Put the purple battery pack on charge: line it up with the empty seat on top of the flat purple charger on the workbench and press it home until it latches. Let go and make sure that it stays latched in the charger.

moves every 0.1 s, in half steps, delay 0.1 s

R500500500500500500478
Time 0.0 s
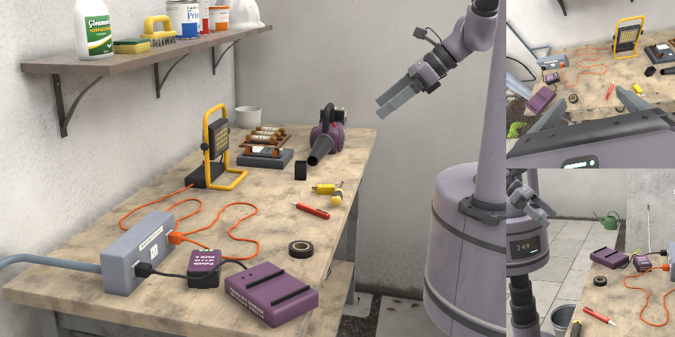C519 R576573560428567518522497598110e623466496

R489506494499500496500
R472516485497502491500
R457526474495502489500
R445534467493504484500
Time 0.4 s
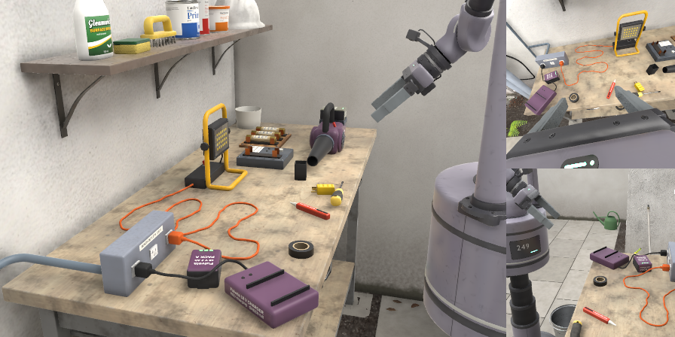C519 R570576557432572517522499597088e620466495

R440536465492506483500
R442534464493508484500
R442534464493510484500
R442534464493512487500
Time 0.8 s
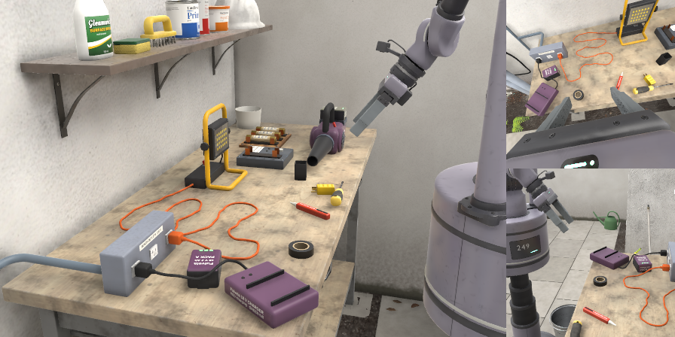C519 R557584549443581516528501596088e614466493

R440532465495516489500
R442532467495518489500
R440534465493520490500
R439534467495524491500
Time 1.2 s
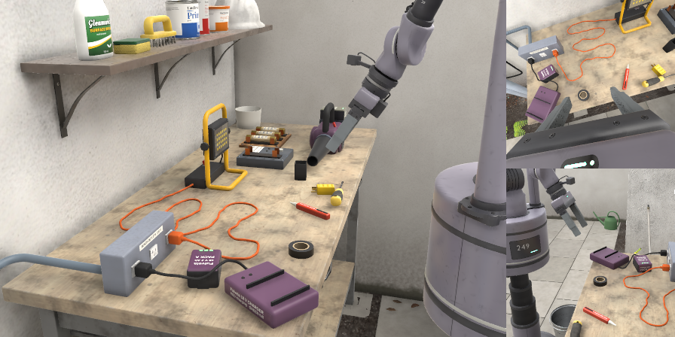C519 R546591543452586519539502592088e607467494

R439534467495528491500
R436534464495530491500
R432536462496532493500
R428538464497536494500
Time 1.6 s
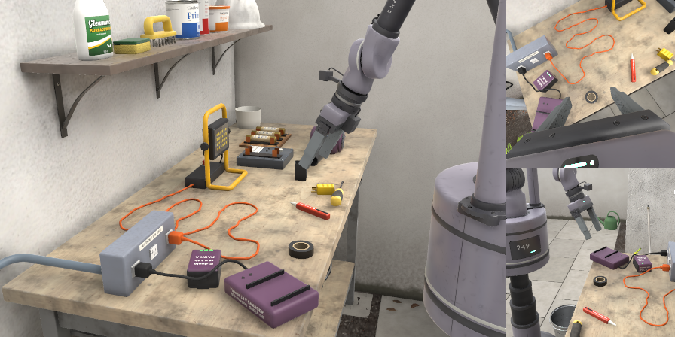C519 R532599536463589525558502581088e595470494

R423538462500542497500
R421538459503546497500
R419538458504546499500
R424540459506542500500
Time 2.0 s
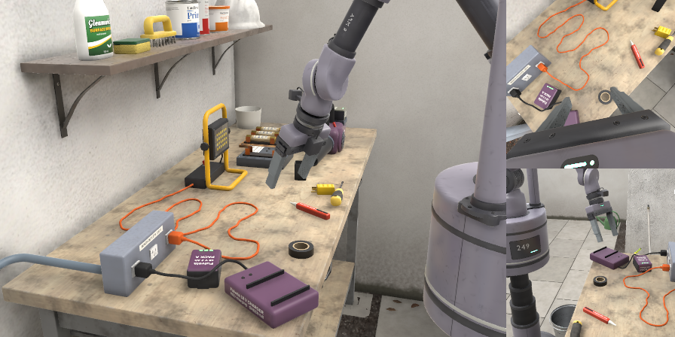C519 R513609526478590537584498555088e571481488

R429538465506538503500
R433536467506536503500
R439534470507532502500
R443534471507526502500
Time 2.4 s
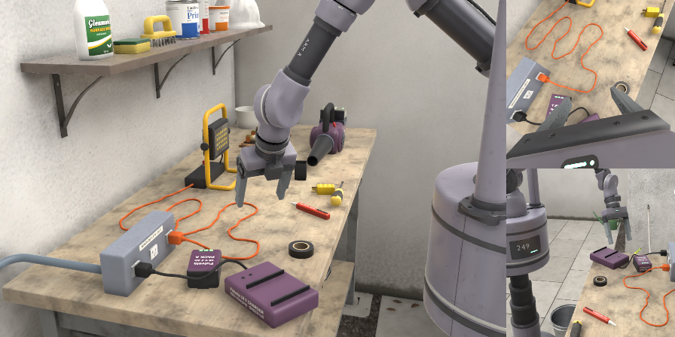C519 R500616520488588545595497532088e559491483

R447534476506522503500
R450532478506520503500
R451532480507518502500
R453534481507514502500
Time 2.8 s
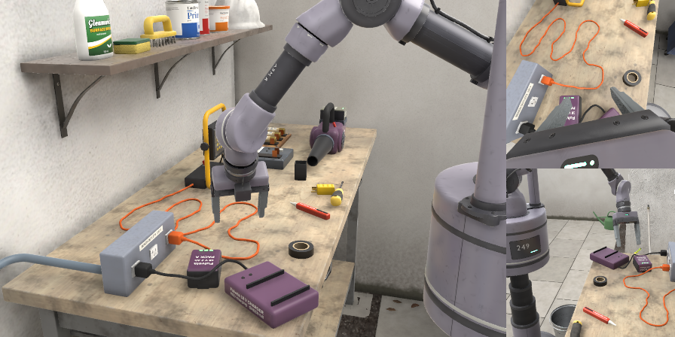C519 R489623515496586551599496514088e548505477

R457534483506512503500
R458532484506510503500
R458532487504510504500
R458534487504508504500
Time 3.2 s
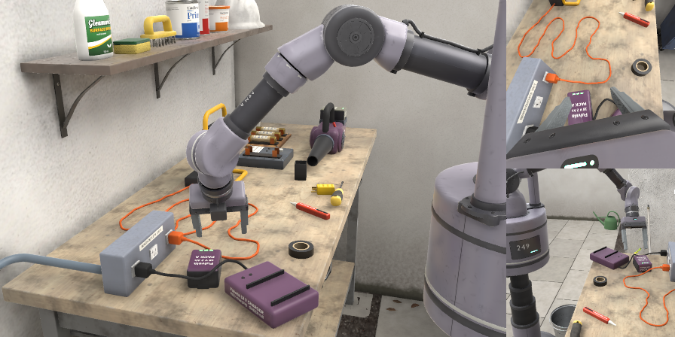C519 R478632511501584555600497503088e539525473

R462532489504506504500
R466530490504504504500
R473524492503504506500
R482518495
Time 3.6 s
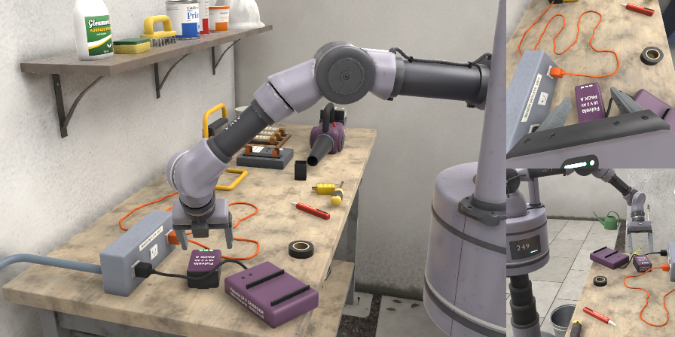C519 R471637508502582557600498499088e537536471

R490510498
R494502500501500501500
hold
hold
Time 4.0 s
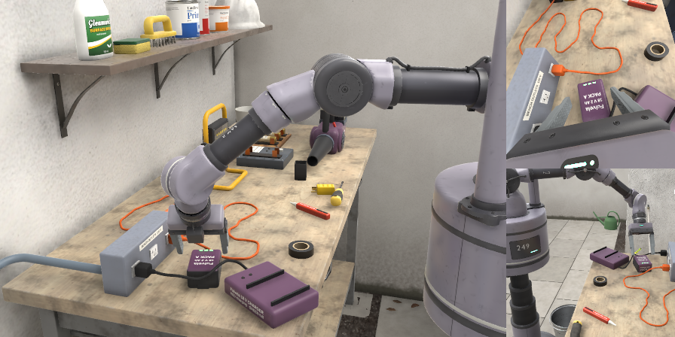C519 R469639508502582557600500498088e536541471

R500502503
R501516510
R504530519
R502544526
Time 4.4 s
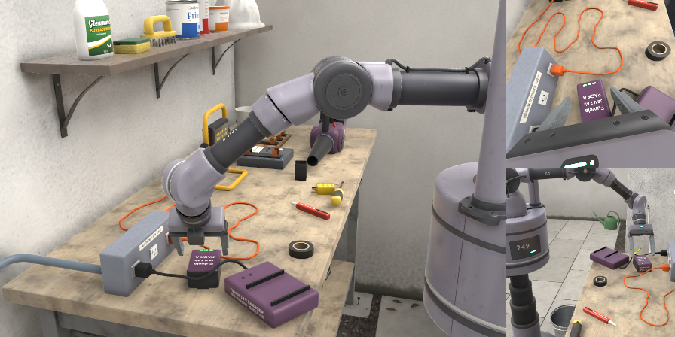C519 R470643510501582558600500498088e536544472

R502550528500500500460
R501542524500498500460
R499530517500498500460
R500516508
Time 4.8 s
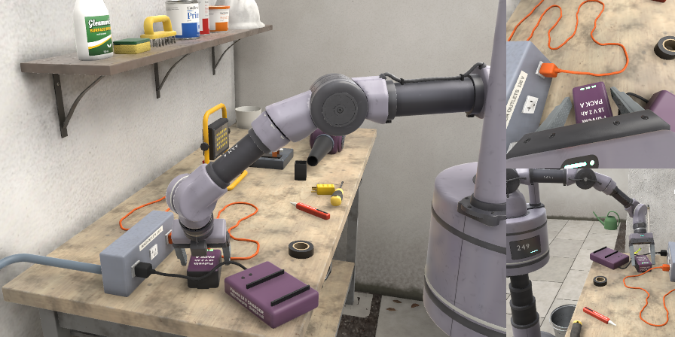C519 R470651515502582557600499498088e536550474

R500506503500500503500
R500500500500500503460
R500500500500500500490
R500500500500500500490
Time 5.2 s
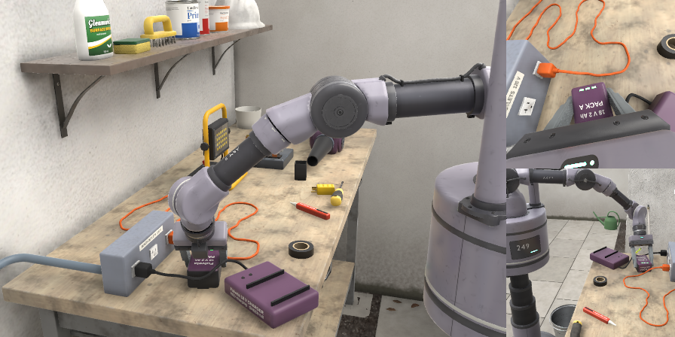C519 R470652515501582557600500498070e536552475

R500500500500500500490
hold
hold
R493498507
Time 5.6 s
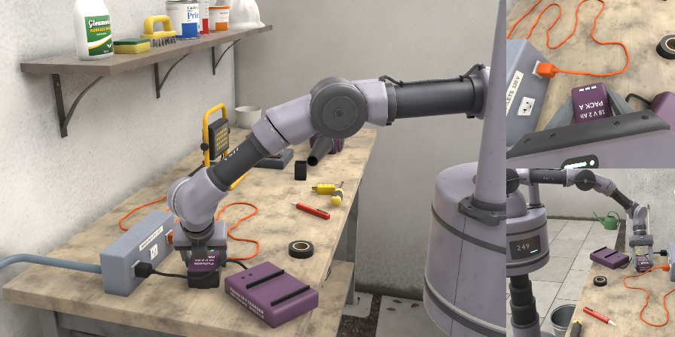C519 R470652515502582557600499498070e536552475

R485494514
R480490519
R480486519
R484478515
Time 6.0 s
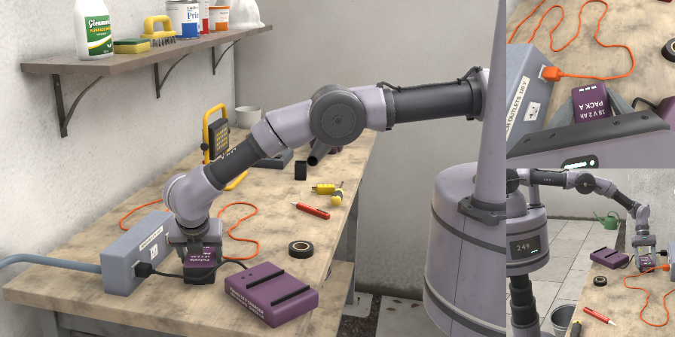C519 R467650519502582557600499498070e536557477

R490464510
R497452503
R503446497
R504454496
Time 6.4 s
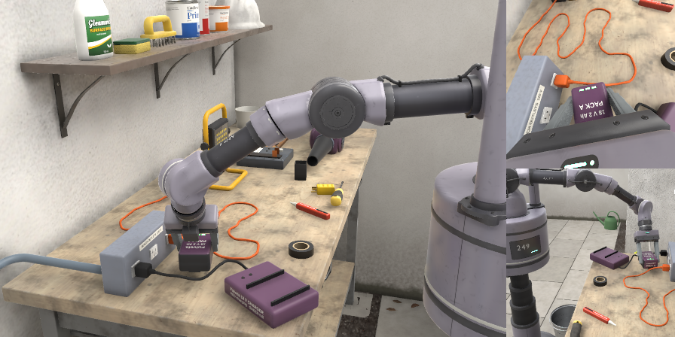C519 R466642520501582558600500498070e536549477

R504464496
R503480497
hold
hold
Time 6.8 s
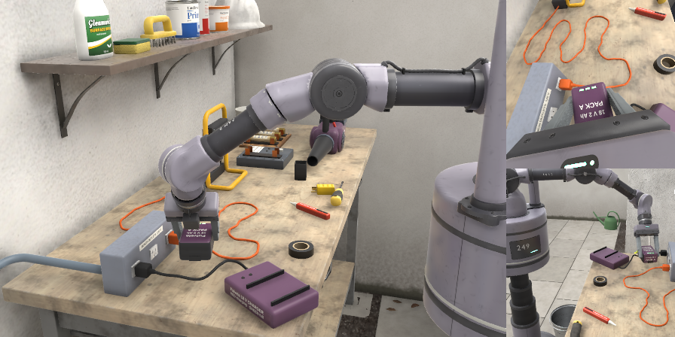C519 R466637520501582557600500498070e536544477

hold
R503494494497496500500
R506488492496490498500
R510482488494484497500
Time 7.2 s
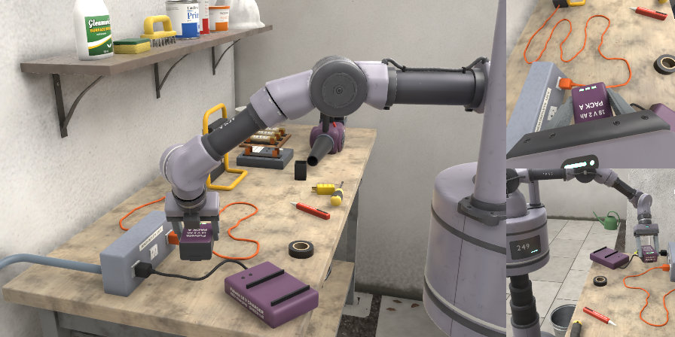C519 R466637519500582557600499501070e536543477

R515482484490480495500
R519482479490478495500
R521484478490476495500
R522486477490472495500
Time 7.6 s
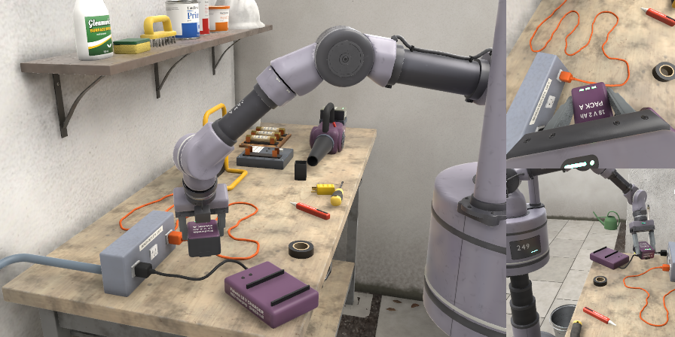C519 R470633515493585552599498517070e538530477

R523488475490468495500
R524490473489464497500
R525492471487460495500
R528494468489452494500
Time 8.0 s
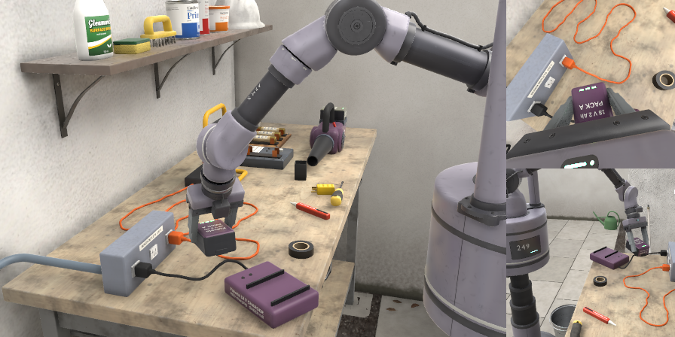C519 R475631509482590540589497545070e544514478

R529494467492446494500
R530496464493442496500
R531498463493440498500
R532498464493438498500
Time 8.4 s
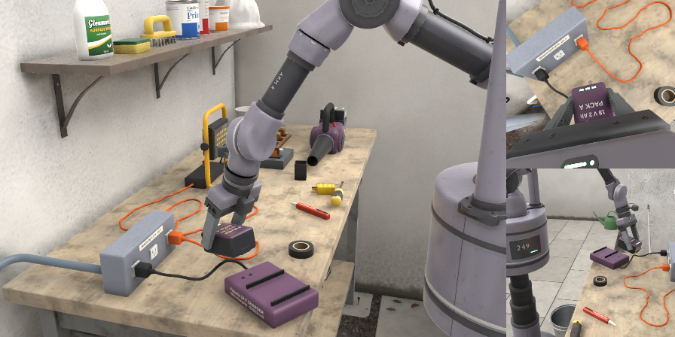C519 R481631501470592525562499579070e549504479

R532500464496438498500
R532502464496438501500
R534502463497438503500
R535504464498440504500
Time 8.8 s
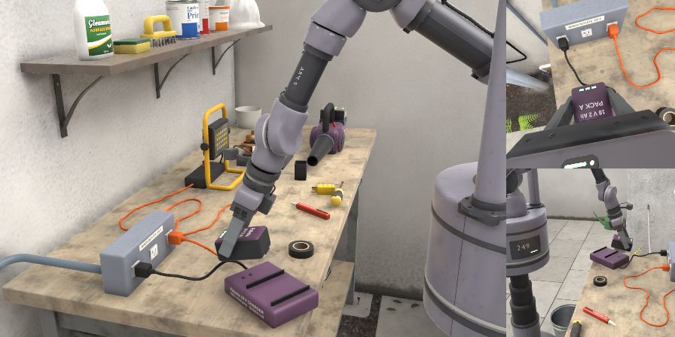C519 R486630494462592509525501597070e552499482

R537506463498442507500
R538508462498442510500
R538508462497444511500
R538510462497446511500
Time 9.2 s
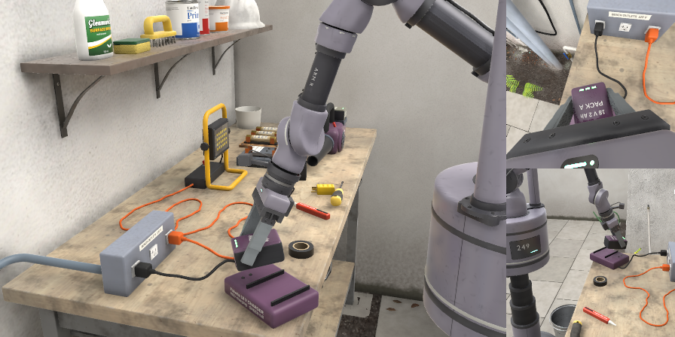C519 R494631486457590491481501598070e554497485

R537514460495450513500
R534518463494456514500
R532520467494464514500
R525518477495474510500
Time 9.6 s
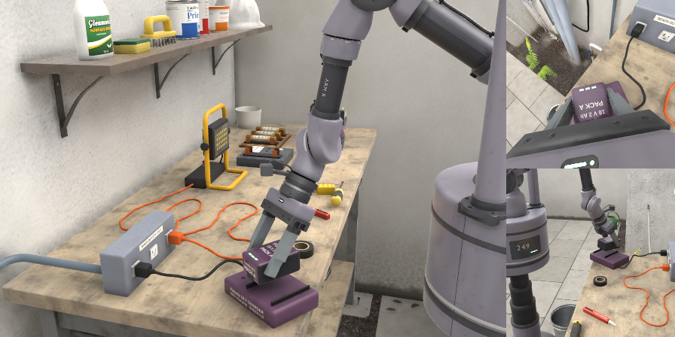C519 R501635477454585472448500586070e554499490

R516514485496484507500
R510508493
hold
hold
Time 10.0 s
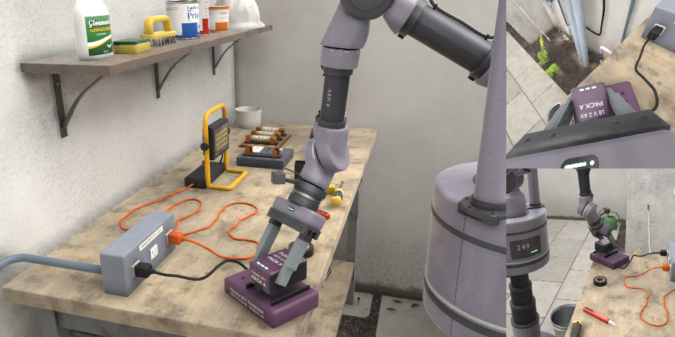C519 R504637474454582466440500580070e552503493

hold
R500502500
R497506500
R497508500
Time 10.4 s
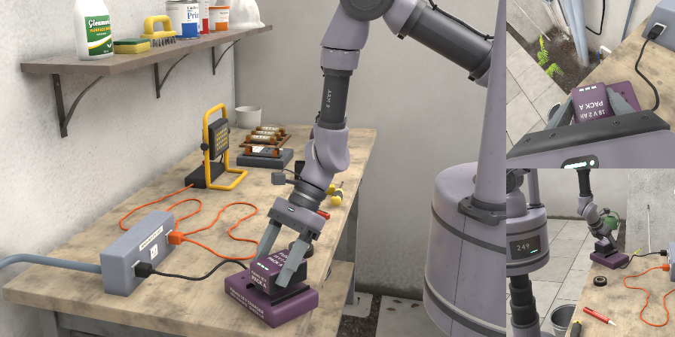C519 R504638474454582466440500580070e552504493

R500510500
R501510501
R501510501
R500508500
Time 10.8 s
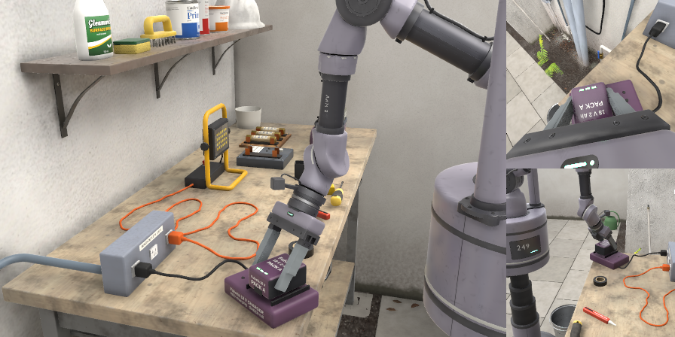C519 R504640474454582466440500580070e550506493

R500508500
R501510501
R501510501
R501516499
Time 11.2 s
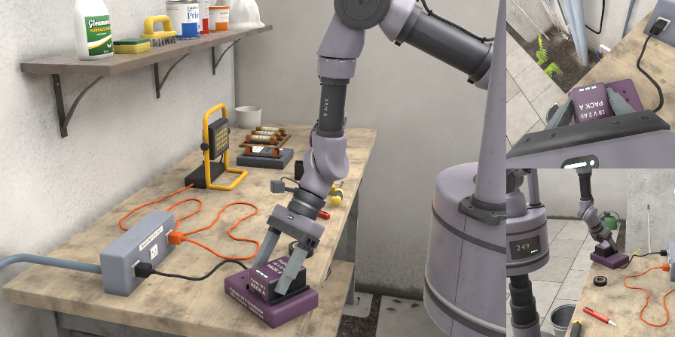C519 R504642474454582466440499580070e549508494

R501520499
R501524499
R500528500
R499500501
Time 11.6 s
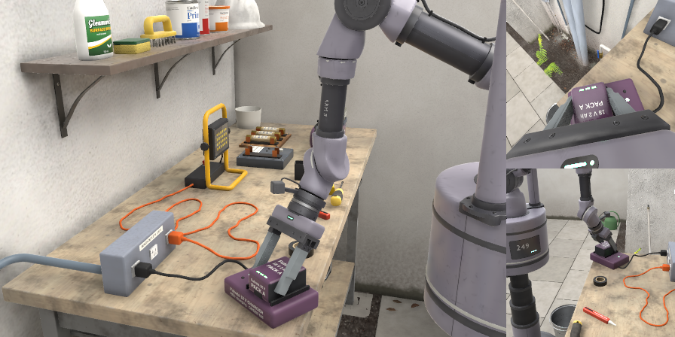C519 R504642474454582466440499580070e549508493

hold
hold
R504500499
hold
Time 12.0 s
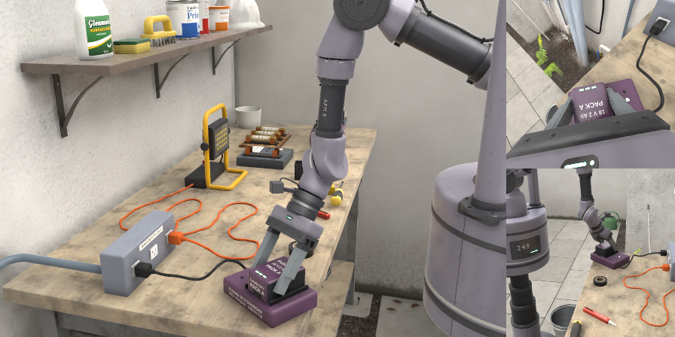C519 R503642474454582466440499580070e549508494

hold
hold
R504494499
R504490499
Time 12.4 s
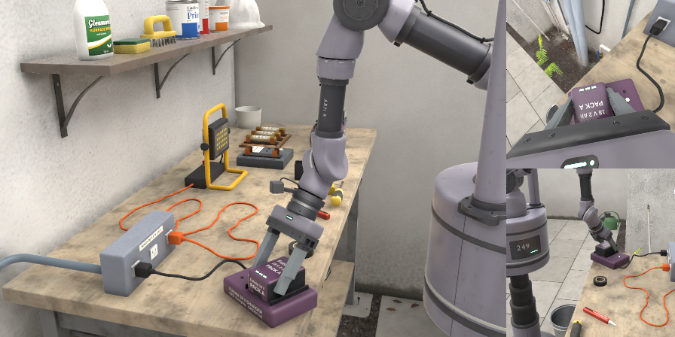C519 R504642474454582466440499580070e549508494

hold
hold
hold
R501500501500500500510
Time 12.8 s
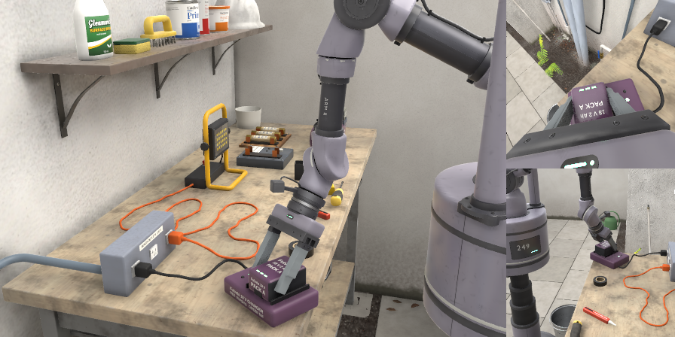C519 R504641474454582465440500580070e550507494

R501502501500500500516
R501500501
hold
R501502499
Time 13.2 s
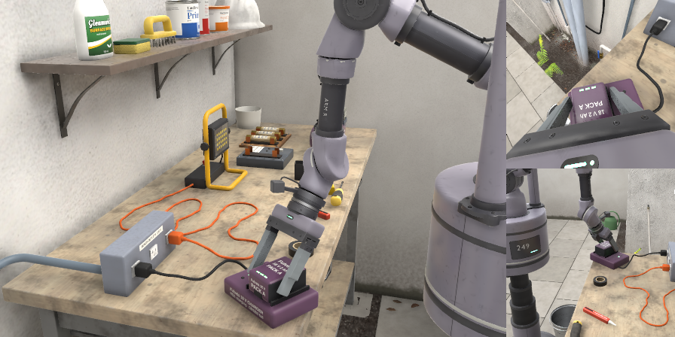C519 R504642474454582465440500580086e549508494

R501498499500500500524
R506480503
R510458507
R514434512
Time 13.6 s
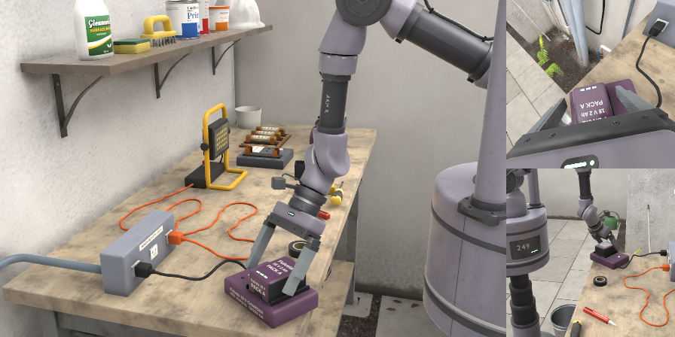C519 R505639475454582465440500580110e550506494

R519420515
R522414515
R523418516
R519432515
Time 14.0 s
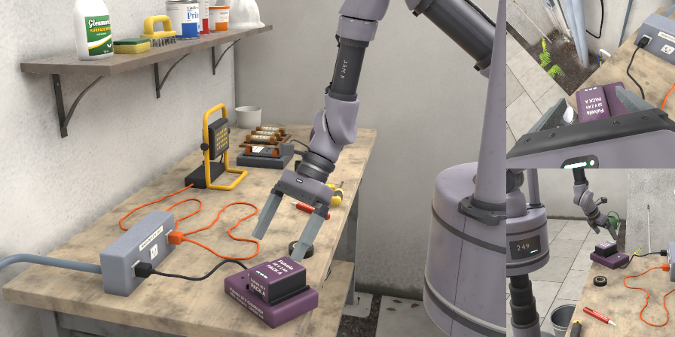C519 R509621478453581466440500580110e561491493

R512450510
R505474506
hold
hold
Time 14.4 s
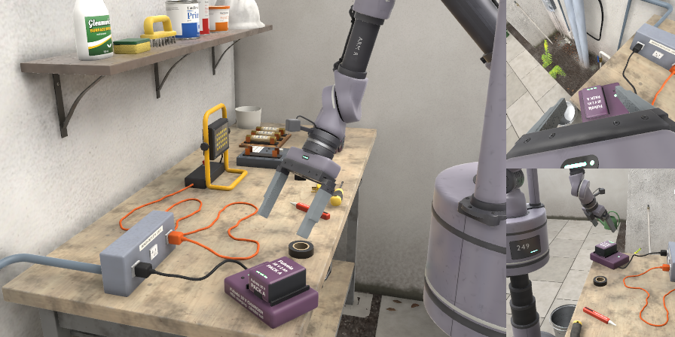C519 R511612480453582466440500580110e571483493

hold
hold
hold
hold
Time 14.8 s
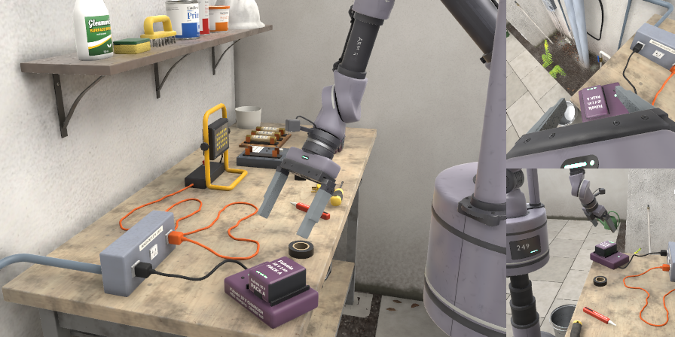C519 R511612480454582465440500580110e571483493

hold
hold
hold
hold
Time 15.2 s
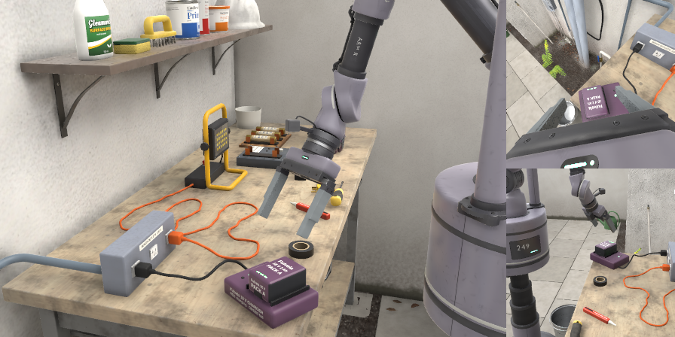C519 R511612480454582465440500580110e571483493

hold
hold
hold
hold
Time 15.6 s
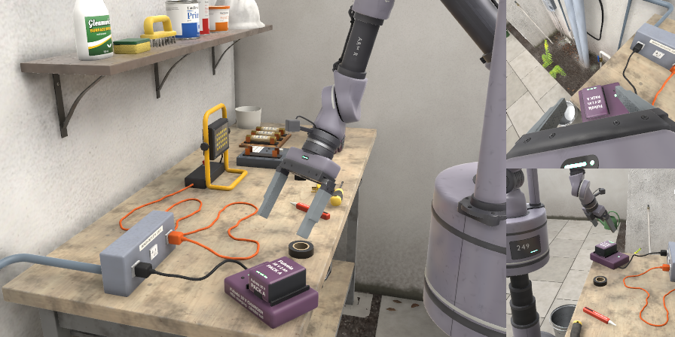C519 R511612480454582465440500580110e571483493

hold
hold
hold
hold
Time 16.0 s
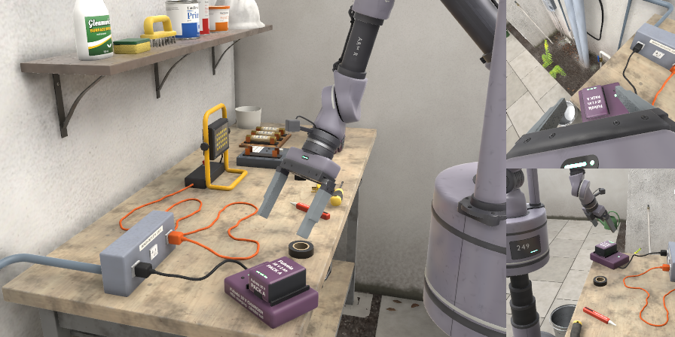C519 R511612480454582465440500580110e571483493

done
